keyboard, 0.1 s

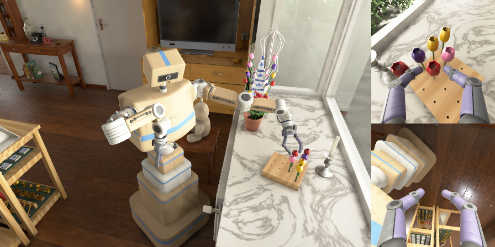R -156 873 943, -14 99 7, -18 5 -98, 36, tips 0 -27 146, 0 26 147. L 606 956 1092, 14 64 -76, -98 0 -18, 42, tips 0 29 146, 0 -29 147. Base. Camera 1110, -1 56 83, 100 2 0

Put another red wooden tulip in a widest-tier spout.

R> x1 L> f1
